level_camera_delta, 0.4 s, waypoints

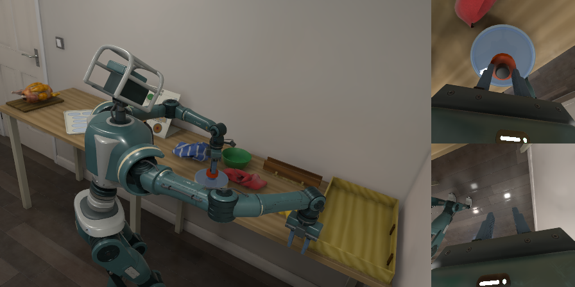R 385 791 818, -1 100 0, 84 0 -55, 40. L 92 828 1327, 1 100 0, 10 0 -100, 40. Base. Camera 941, 6 46 89, 99 -13 0

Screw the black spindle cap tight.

R500500500 L496463504500493500500 B500500500
